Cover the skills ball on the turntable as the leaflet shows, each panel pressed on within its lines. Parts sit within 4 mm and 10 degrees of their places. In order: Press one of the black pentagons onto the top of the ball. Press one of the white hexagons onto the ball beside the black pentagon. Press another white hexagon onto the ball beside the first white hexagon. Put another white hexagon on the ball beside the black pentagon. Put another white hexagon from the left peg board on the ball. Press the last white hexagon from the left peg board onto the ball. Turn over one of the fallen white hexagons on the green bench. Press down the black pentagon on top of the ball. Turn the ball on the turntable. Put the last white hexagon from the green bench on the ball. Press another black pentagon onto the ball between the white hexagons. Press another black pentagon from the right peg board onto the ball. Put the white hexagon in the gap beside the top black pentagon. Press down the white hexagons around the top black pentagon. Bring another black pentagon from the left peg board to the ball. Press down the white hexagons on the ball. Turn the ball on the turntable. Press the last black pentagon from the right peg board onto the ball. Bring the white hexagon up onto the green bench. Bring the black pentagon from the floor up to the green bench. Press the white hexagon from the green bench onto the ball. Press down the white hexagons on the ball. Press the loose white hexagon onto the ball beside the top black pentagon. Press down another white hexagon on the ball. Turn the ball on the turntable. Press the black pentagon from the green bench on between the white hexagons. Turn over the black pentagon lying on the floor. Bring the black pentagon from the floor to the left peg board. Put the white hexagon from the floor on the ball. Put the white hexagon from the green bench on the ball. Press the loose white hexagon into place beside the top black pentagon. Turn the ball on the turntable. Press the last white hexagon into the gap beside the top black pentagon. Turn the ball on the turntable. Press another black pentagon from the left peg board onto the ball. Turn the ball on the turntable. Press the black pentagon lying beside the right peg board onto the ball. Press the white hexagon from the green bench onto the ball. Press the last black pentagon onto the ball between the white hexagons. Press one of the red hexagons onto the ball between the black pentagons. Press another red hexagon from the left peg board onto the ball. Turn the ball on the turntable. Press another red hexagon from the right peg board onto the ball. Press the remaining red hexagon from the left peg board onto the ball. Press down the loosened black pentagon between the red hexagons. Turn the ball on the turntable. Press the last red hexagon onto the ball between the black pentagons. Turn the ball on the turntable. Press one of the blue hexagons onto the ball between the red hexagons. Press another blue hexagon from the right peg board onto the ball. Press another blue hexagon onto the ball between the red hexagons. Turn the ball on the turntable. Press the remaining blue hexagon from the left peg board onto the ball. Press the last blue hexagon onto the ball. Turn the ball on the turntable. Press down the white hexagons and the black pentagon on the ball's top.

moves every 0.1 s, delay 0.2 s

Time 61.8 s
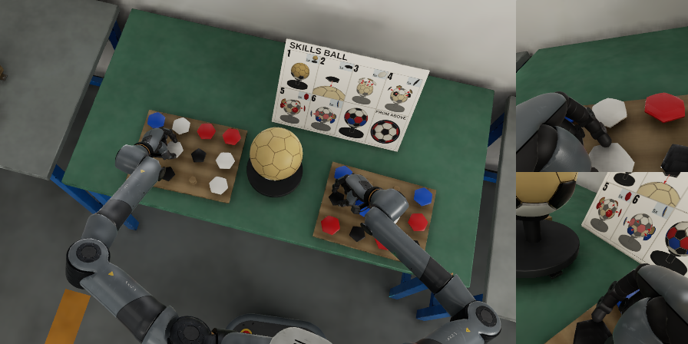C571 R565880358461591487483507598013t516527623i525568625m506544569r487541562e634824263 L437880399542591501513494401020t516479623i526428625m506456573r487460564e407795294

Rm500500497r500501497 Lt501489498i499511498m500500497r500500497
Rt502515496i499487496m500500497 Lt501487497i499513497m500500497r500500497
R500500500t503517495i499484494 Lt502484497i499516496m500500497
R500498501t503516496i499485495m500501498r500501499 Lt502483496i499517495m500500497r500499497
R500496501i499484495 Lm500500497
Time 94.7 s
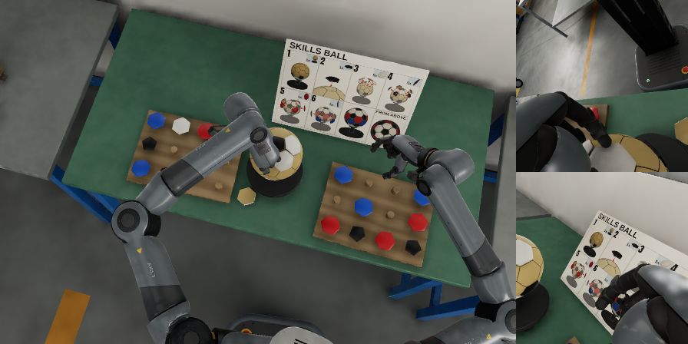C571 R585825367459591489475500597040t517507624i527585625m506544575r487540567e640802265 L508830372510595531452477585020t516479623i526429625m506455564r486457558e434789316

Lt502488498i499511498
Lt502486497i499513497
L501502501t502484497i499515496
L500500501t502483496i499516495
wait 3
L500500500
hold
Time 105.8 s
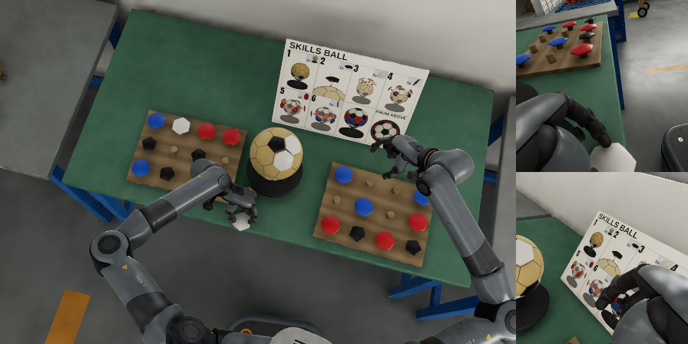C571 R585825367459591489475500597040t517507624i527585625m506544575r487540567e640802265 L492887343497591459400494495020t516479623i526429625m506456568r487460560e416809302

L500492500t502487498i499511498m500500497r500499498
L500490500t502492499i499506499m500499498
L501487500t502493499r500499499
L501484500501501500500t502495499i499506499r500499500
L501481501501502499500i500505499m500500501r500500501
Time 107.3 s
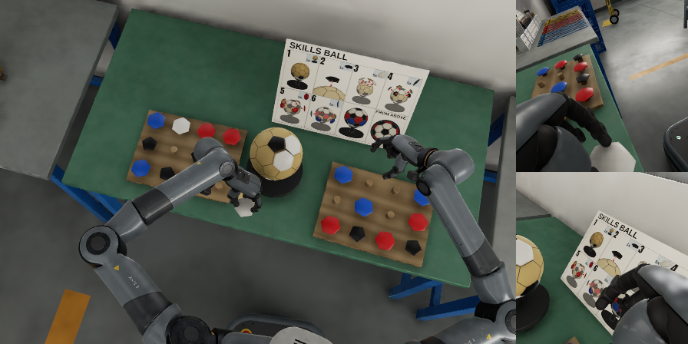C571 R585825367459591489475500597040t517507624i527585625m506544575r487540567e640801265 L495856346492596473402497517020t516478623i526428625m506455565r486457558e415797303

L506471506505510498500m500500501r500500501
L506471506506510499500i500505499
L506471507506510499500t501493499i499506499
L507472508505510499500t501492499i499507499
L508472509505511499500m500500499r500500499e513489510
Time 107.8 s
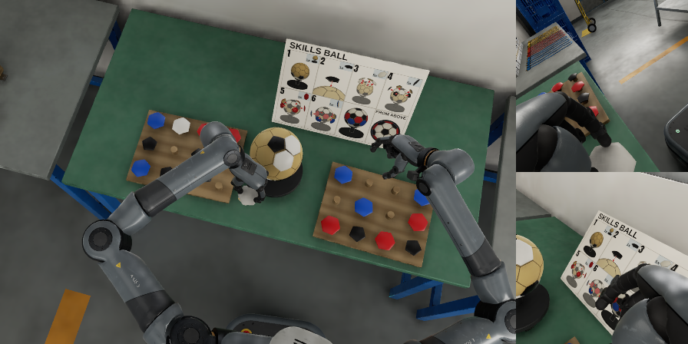C571 R585825367459591489475500597040t517507624i527585625m506544575r487540567e640802265 L498839350491598485406497535020t516478623i526428625m506455565r486457558e418792306

L508473509506511499500
L508474509507511498500
L507476509507511498500
L507479510506512499500
L507482510506512499500t501494499
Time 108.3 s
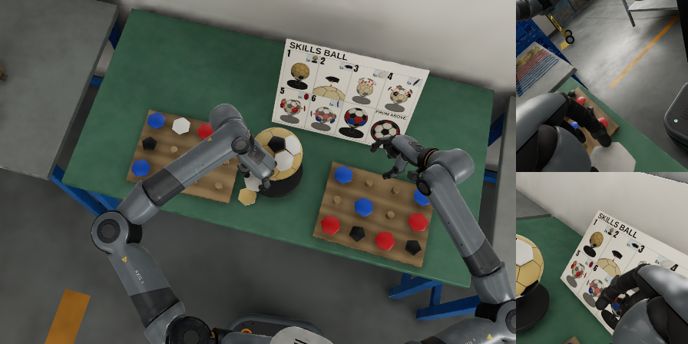C571 R585825367459591489475500597040t517507624i527585625m506544575r487540567e640801265 L503825355492600498416495553020t516478623i526428625m506455564r486457557e424788311

L507484510507512498500i499506499
L506487510507511498500
L505490510507511499500m500500501
L505494510507512499500
L504497509507512499500r500500501
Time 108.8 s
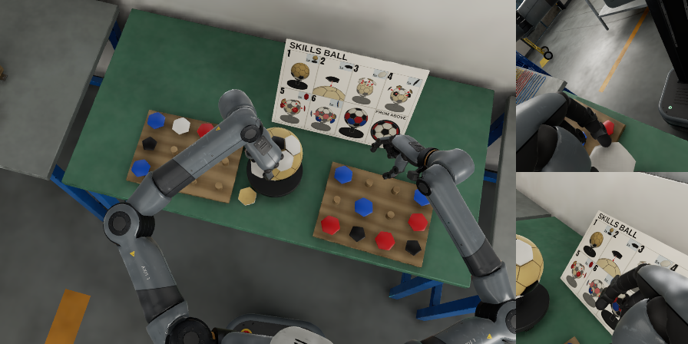C571 R585825367459591489475500597040t517507624i527585625m506544575r487540567e640801265 L506816361497599512429489570020t516478623i526428625m506455564r486457557e431785315

L503501509507511499500
L502505508506511499500t501495499
L501508507506511498500m500500501
L501511507506510498500e501501501
L500513506505508499500
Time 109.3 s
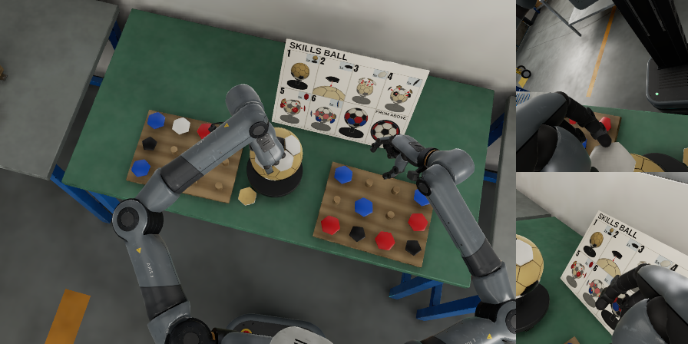C571 R585825367459591489475500597040t517507624i527585625m506544575r487540567e640801265 L508816366503597524446481582020t516478623i526428625m506455565r487457558e436785317

L499513505503505500500
L499513503502503500500
L500510502
L500506502
L500503501
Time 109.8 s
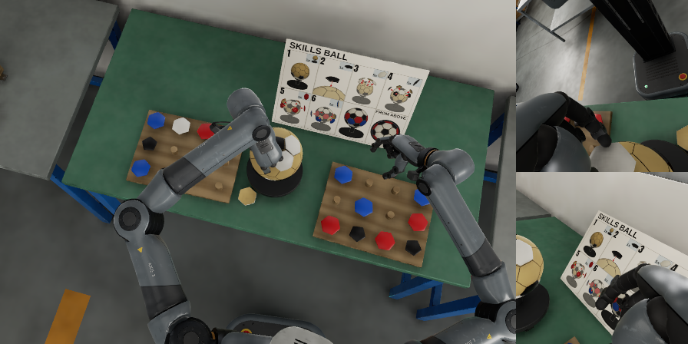C571 R585825367459591489475500597040t517507624i527585625m506544575r487540567e640801265 L509823369508595530455477586020t516478623i526428625m506455566r486457558e436787317

hold
hold
hold
L498505501500500499500
L496509502500500498500
L496510503500500497500
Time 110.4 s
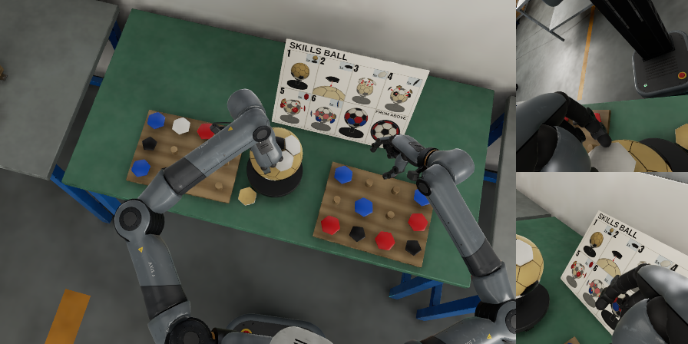C571 R585825367459591489475500597040t517507624i527585625m506544575r487540567e640801265 L509824370508595530455476586020t516478623i526428625m506455566r487457558e436788317

L497509503
L499507502
L502504502
L502503501501499500500
L502502501
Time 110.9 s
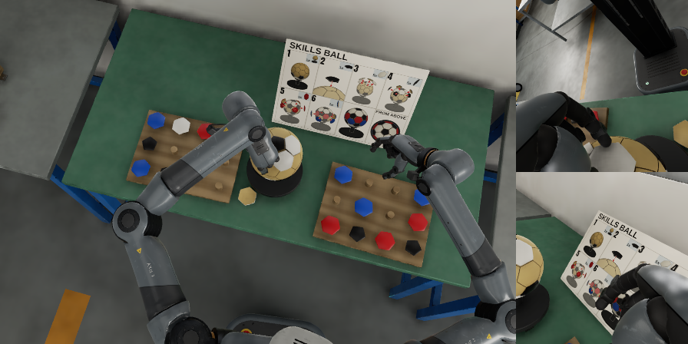C571 R585825367459591489475500597040t517507624i527585625m506544575r487540567e640801265 L507829371511595530454478586020t516478623i526428625m506455566r487457558e435791317

L501502501
L501502501
Lt501493499i500507499m500500499
Lt501491498i499508498r500500499
Lt501489498i499510498m500500498
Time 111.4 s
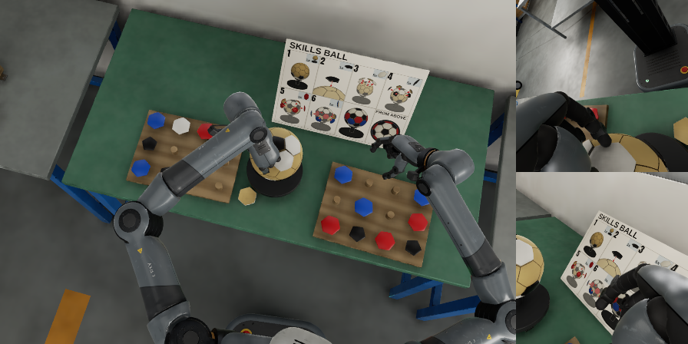C571 R585825367459591489475500597040t517507624i527585625m506544575r487540567e640801265 L508830372510595531453477585020t516478623i526428625m506455566r487457558e435791317

Lt501488498i499511497
Lt501485497i499514496
L500501500i499515496
L500500500
hold
Li499514497
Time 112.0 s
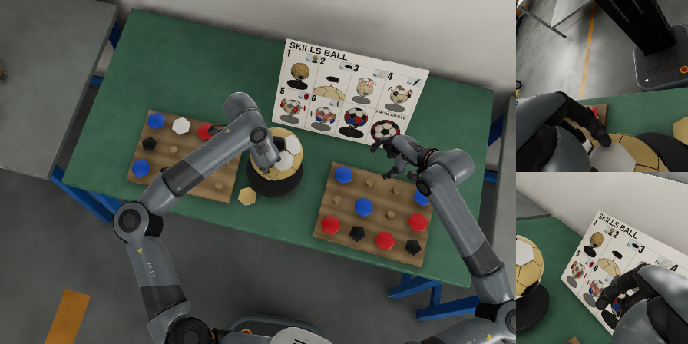C571 R585825367459591489475500597040t517507624i527585625m506544575r487540567e640801265 L508830372510594531453477585020t516478623i526429625m506455564r486457557e435791317

Lt502490498i499509498
Lt502494499i500505499
Lt502495499m500500501
Lm500500502r500500501
L501500500t501493499i499506499
Lt501490498i499509498
Lt502487498i499512497m500500499r500500499
Lt502485497i499514496
Lt502484497i499515496
Lm500500499
L500499500
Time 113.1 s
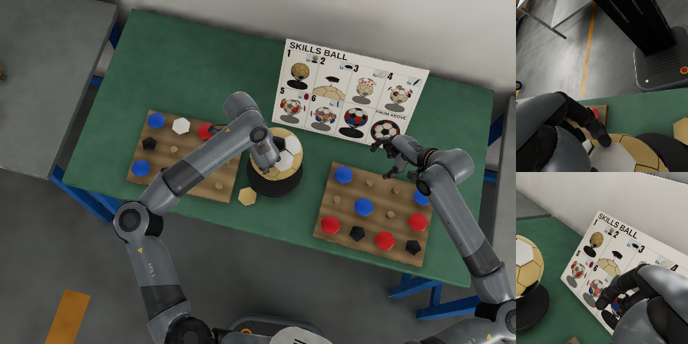C571 R585825367459591489475500597040t517507624i527585625m506544575r487540567e640801265 L508830372510595531453477586020t516478623i526428625m506455564r486458557e435791317

Lt502486497i499514497
Lt502489498i499510498
Lt502494499i500506499
Lt502496499i500504499m500500501r500500501
Lm500500502r500500502
Li500503499m500501503r500501503
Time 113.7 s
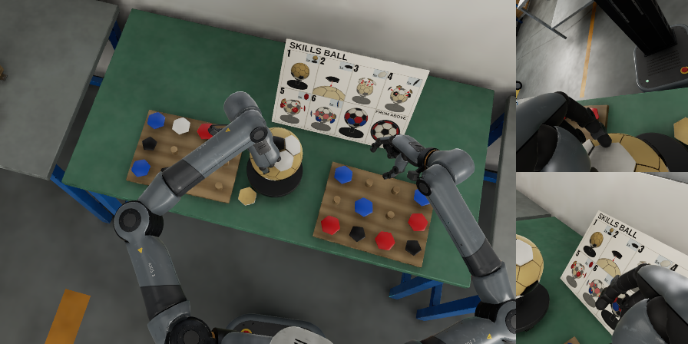C571 R585825367459591489475500597040t517507624i527585625m506544575r487540567e640801265 L508830372511595531453477586020t516478623i526428625m506455564r486458557e435791317

Lt501494499i500505499
Lt501493499i500507499r500501500
Lt501492499m500499498r500499498
hold
L500499499r500499498
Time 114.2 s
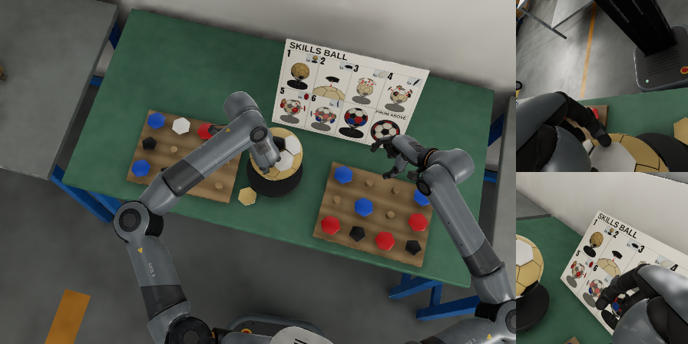C571 R585825367459591489475500597040t517507624i527585625m506544575r487540567e640801265 L508830372511595531453477586019t517478623i526428625m506456567r487458559e435791317

Lt501493499m500500499
hold
Lt501494499i500506499
Lt501495499m500500501r500500501
Li500505499
hold
Lm500500501r500501501
hold
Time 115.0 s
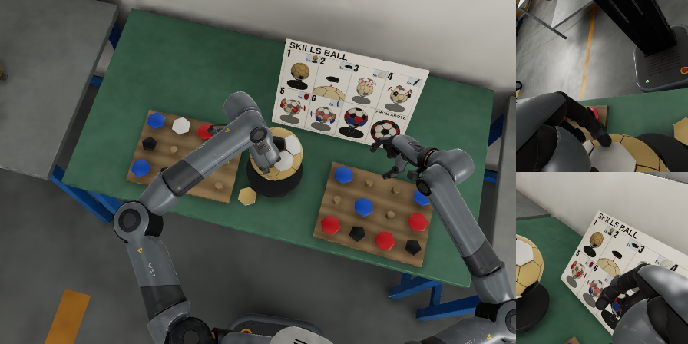C571 R585825367459591489475500597040t517507624i527585625m506544575r487540567e640801265 L508830372511595531453477586020t516478623i526428625m506455565r487458558e435791317

hold
L500501500
L500502501
L501502501
L501502501t501494499i500506498
Lt501492499i499508498m500500499r500499499
L501502501t501489498i499511498
Lt502486497i499514497m500500498
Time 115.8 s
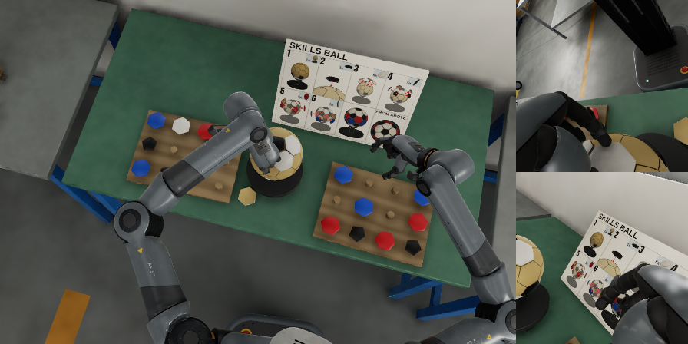C571 R585825367459591489475500597040t517507624i527585625m506544575r487540567e640801265 L508830372510595531453477585020t516478623i526428625m506455565r486457558e435791317

Lt502484496i499516496r500500499
Lt502482496i499517495
Lt502483496
Li499516496
Lt502484497
hold
Lt502485497i499515496
Lt502486497i499513497
L500501501t501488497i499512497
hold
L501500500t501489498i499511498
L501500501t501488498i499512497
Lt502487498i499513497
L502499501
Lt501488497i499513497
Lt501489497i499512497
Lt501491498i499511498
hold
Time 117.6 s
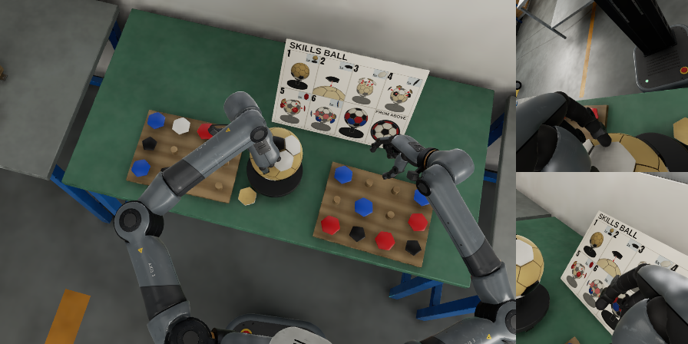C571 R585825367459591489475500597040t517507624i527585625m506544575r487540567e640801265 L508830372510595531453477585019t517477623i526428625m506455564r486458557e435791317

Li499510498
Lt501492499i500508498
Li499509498
Lt501495499i500505499
Lm500500502r500500501
Li499506499
Lt500492498i499508498m500500501
L501501500m500500499
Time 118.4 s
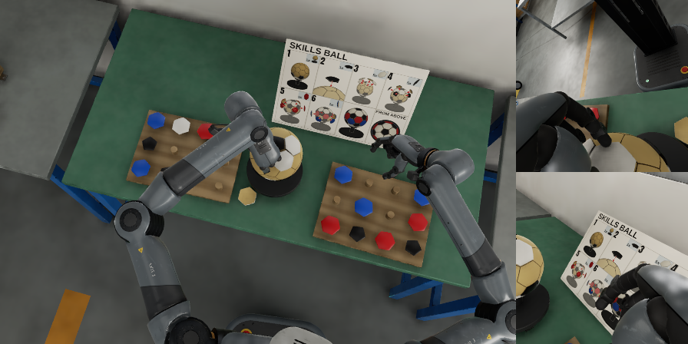C571 R585825367459591489475500597040t517507624i527585625m506544575r487540567e640801265 L508830372510595531453477585020t517478623i526428625m506455564r486458557e436791317

L501502501t500492499r500500499
L501503501t501489498i499510498
L502504502t501486498i499513497m500500499
L502505503t501484497i499515497
L503506503t502483496i499516496
hold
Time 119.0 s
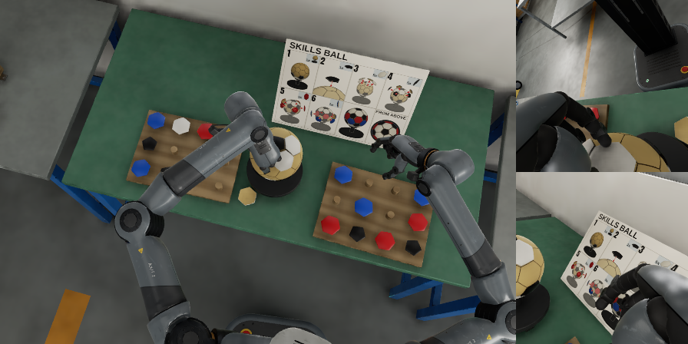C571 R585824366459591490475500597040t517507624i527585625m506544575r487540567e640801265 L508830372510595531453477585020t517478623i526428625m506455564r486458557e436791317

Lt501485496i499514496
Lt501486497i499513497
Lt501487497i499512497
L503506503t501486497
Li499513497
L502506503t501485497
Li499514497
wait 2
L502505503
L501504502t501486497i499512497
L500502501
L500501501t501487498i499511497
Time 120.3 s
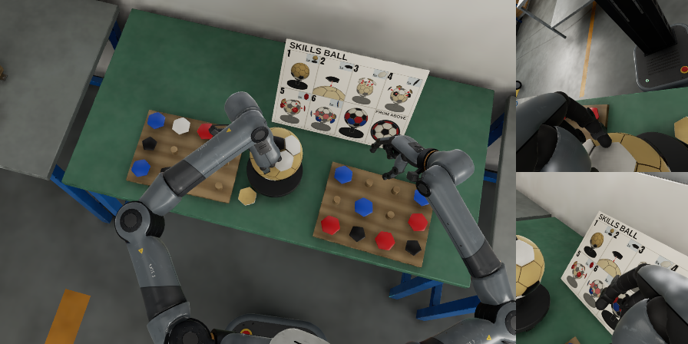C571 R585824366459591490475500597040t517507624i527585625m506544575r487540567e640801265 L509830372510595531453477585020t517479623i526429625m506455564r486458557e436792317

hold
L500501500t501488498
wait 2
L500500500
hold
Lt501490498i499509498r500499500
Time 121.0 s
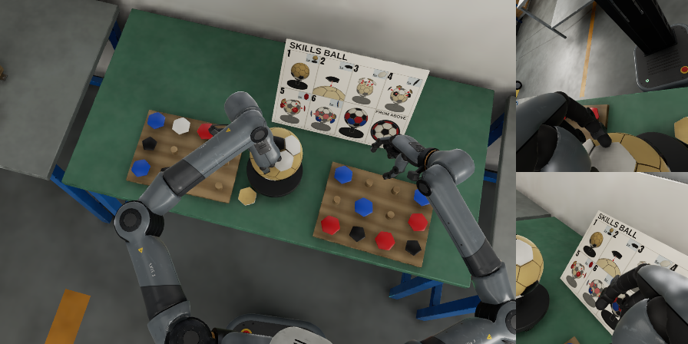C571 R586825367459591489475500597040t517507624i527585625m506544575r487540567e640801265 L508830372510595531453477585020t516478624i526429625m506455564r486458557e435792317

Lt501494499i500506499
Lt501495499i500504499m500500501r500500501
Lm500500502
Lr500501502
L500501500t501494499i499506499
Lt501492499i499507499r500501500
L499501500m500500499r500500499
Lr500499498
Lt501491498i499509498m500500498
Lt501490498
Lt502489498i499510498
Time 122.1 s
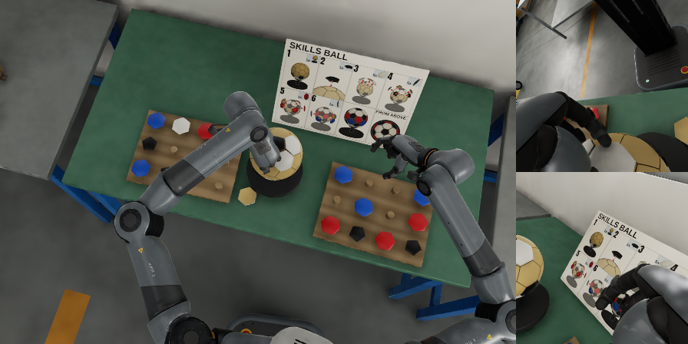C571 R585825367459591489475500597040t517507624i527585625m506544575r487540567e640801265 L508830372511595531453477586020t516478624i526428625m506455564r486457557e435792317

Lt502488498i499511498
Lt502487497i499512497
hold
Lt502488497i499511497
Lt502489498i499510498
hold
Lt502487497i499512497
hold
Lt502488498i499511497
hold
L499500500
Lt502486497i499512497
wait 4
Lt502491498i499509498
Lt502494499i500505499
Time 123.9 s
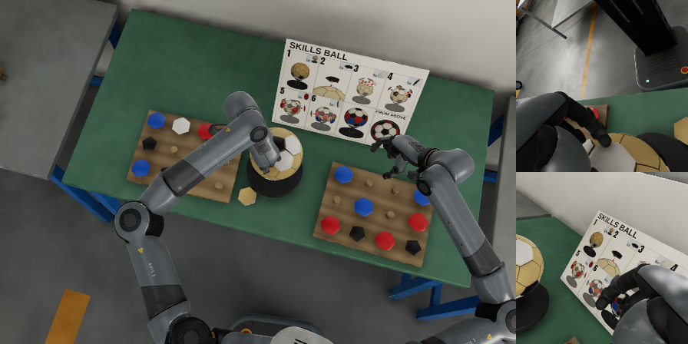C571 R586825367459591489475500597040t517507624i527585625m506544575r487540567e640801265 L508830372510595531453477585020t516478623i526429625m506455563r486457557e435792317

Lm500500501r500500501
hold
Lt501493499i499506499
L500499499i499507499
Lr500500499
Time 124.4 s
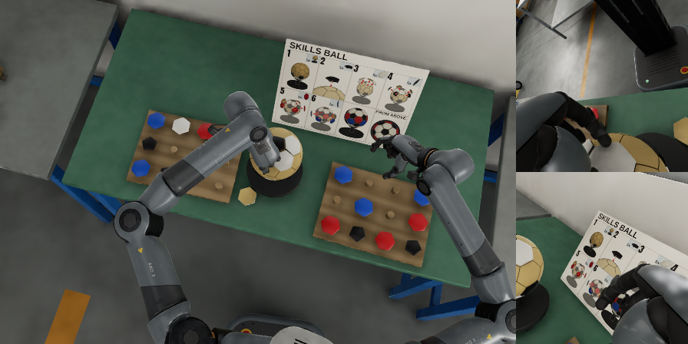C571 R585825367459591489475500597040t517507624i527585625m506544575r487540567e640801265 L508830372510595531453477585020t516478623i526428625m506455564r486457557e435792317

Lt501493499m500500499
hold
Lt501494499i499506499
Lm500500501r500500501
Li500505499r500501501
Lt501495499m500500502
Lr500501501
Lr500500501
Lm500500501
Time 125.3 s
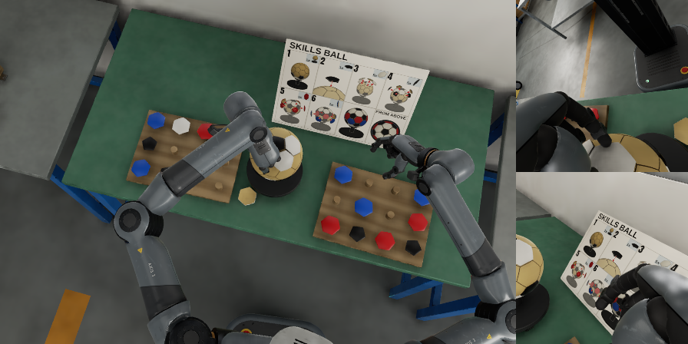C571 R585825367459591489475500597040t517507624i527585625m506544575r487540567e640801265 L508830372511595531453477586020t516478623i526428625m506455565r487458558e435792317

L500501500t501494499
L500502500
L501503501
Lt501493499i499506499m500500499
Lt501492499i499508498r500500499
Lt501490498i499509498m500500498
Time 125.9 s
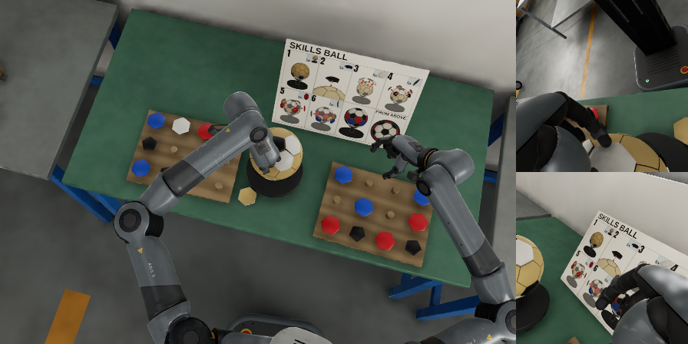C571 R585825367459591489475500597040t517507624i527585625m506544575r487540567e640801265 L508830372511595531453477585020t516478623i526429625m506455566r487458558e435792317

Lt501488498i499511497
Lt502486497i499512497r500499499
Lt502485497i499514497m500500499
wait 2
Lt502486497i499513496
L500502501t502487498i499511497
L500501500t501489498i499510497
Lt501488498
Lt502488498
Lt502487497i499511497
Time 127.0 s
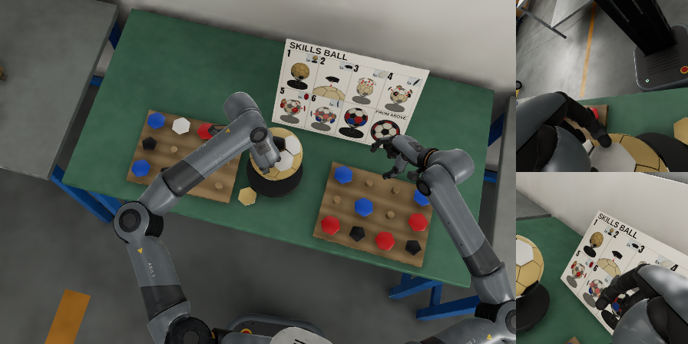C571 R585825367459591489475500597040t517507624i527585625m506544575r487540567e640801265 L508830372510594531453477585020t516479623i526429625m506455563r486457557e435792317

Lt502486497i499512497
hold
Li499513497
hold
hold
hold
hold
L501500501
hold
hold
hold
hold
Lt502487497i499512497
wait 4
L501499501
hold
hold
Lt502486497i499514496
hold
Li499515496
Lt502485497
Lt502484497i499516496
hold
hold
L501500500t502485497i499515496
L501501500t502487497i499514497
L501502500t502488497i499513497
Li499512497
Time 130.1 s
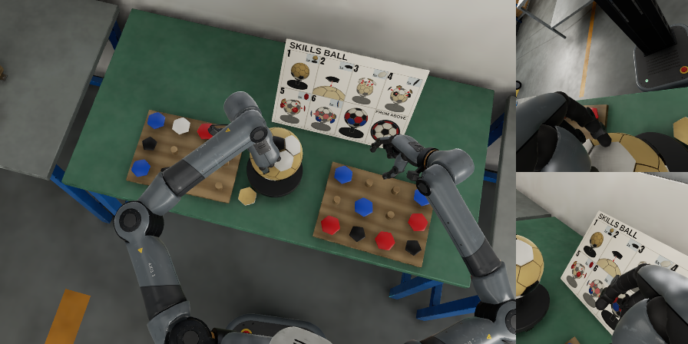C571 R585825367459591489475500597040t517507624i527585625m506544575r487540567e640801265 L508830372510594531453477585019t516477624i526428625m506455563r486457557e435792317

Lt501489498
hold
Lt502487497i499512497
hold
hold
L500500500
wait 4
L501501500t501492499i499508499m500501504r500502503
Lt501499500i500502500m500501509r500501505
Lt501502500i500499500m500499508r500503507
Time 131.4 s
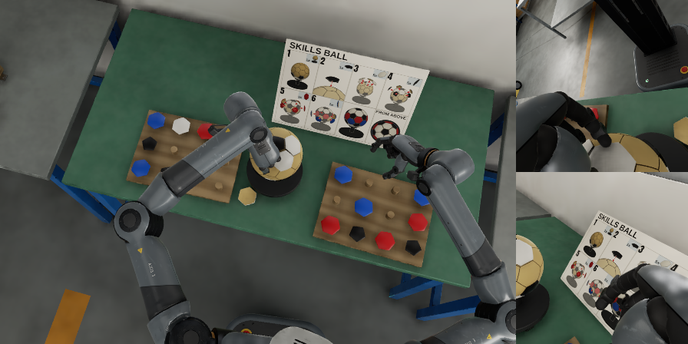C571 R585825367459591489475500597040t517507624i527585625m506544575r487540567e640801265 L508830372510595531453477585020t516478623i526429625m506455564r486457557e435792317

L501502501i500498500m500500506r500502507
Lt501502500i500497500m500500504r500501505
hold
hold
Li500497500
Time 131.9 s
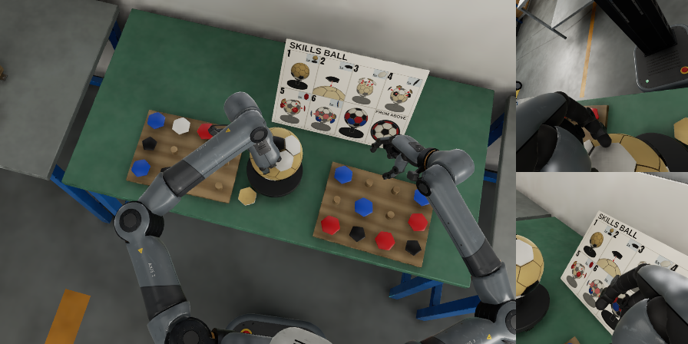C571 R585825367459591489475500597040t517507624i527585625m506544575r487540567e640801265 L508830372511595531453477586021t517480623i526428625m506456574r487460566e435792317

hold
Li500497501
Li500497501
L500501500t499501501
hold
Lt499500500
L500500500
hold
L500500500
Lt500499500
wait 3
Li500501500
hold
hold
Lt500502500i500498500
Lt500503500i500497500
hold
hold
Li500501500
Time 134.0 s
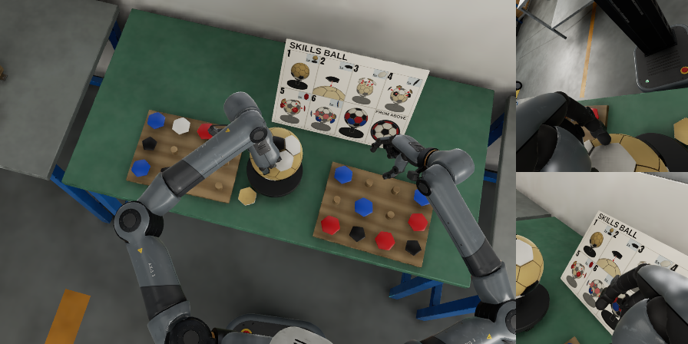C571 R585825367459591489475500597040t517507624i527585625m506544575r487540567e640801265 L508830372511595531453477586025t517482624i526425625m506456575r487460567e435792317

L499499500
hold
hold
hold
hold
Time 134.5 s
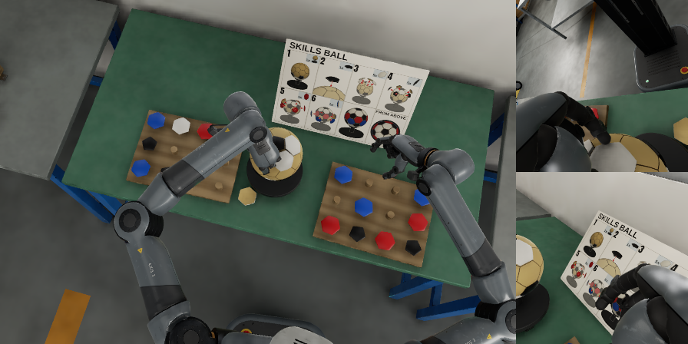C571 R585825367459591489475500597040t517507624i527585625m506544575r487540567e640801265 L508830372511595531453477586027t516484624i526424625m506456575r487460567e435792317

hold
hold
hold
hold
hold
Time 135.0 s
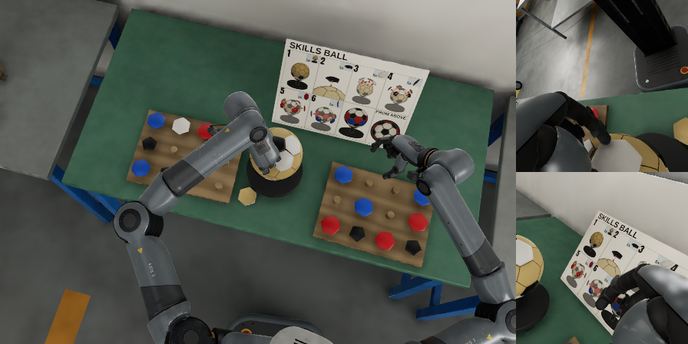C571 R585825367459591489475500597040t517507624i527585625m506544575r487540567e640801265 L508830372511595531453477586027t516484624i526424625m506456575r487460567e435792317

hold
hold
hold
hold
hold
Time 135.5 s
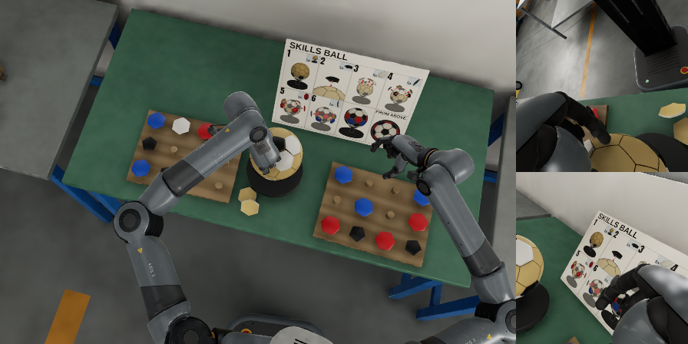C571 R585825367459591489475500597040t517507624i527585625m506544575r487540567e640801265 L508830372511595531453477586027t516484624i526424625m506456575r487460567e435792317

hold
hold
hold
hold
hold
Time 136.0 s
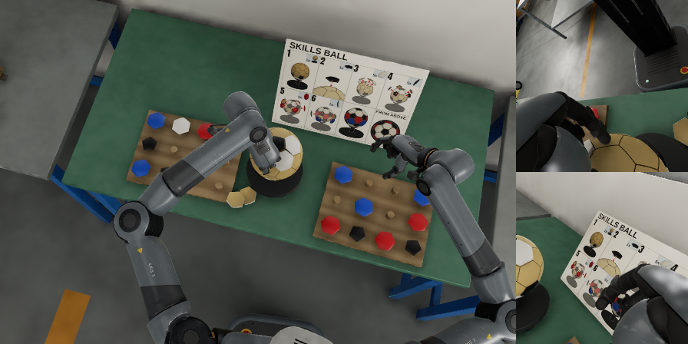C571 R585825367459591489475500597040t517507624i527585625m506544575r487540567e640801265 L508830372511595531453477586027t516484624i526424625m506456575r487460567e435792317

hold
hold
L499498498
L498496497
L496493496
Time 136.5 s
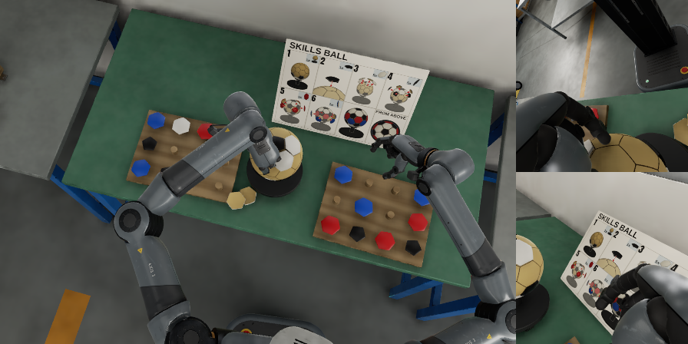C571 R585825367459591489475500597040t517507624i527585625m506544575r487540567e640801265 L508830372511595531453477586027t516484624i526424625m506456575r487460567e435792317

L493490495
L488484493499498499500
L483480492498494498500
L477479492496487497500
L473480494495481495500t500499500i500501500
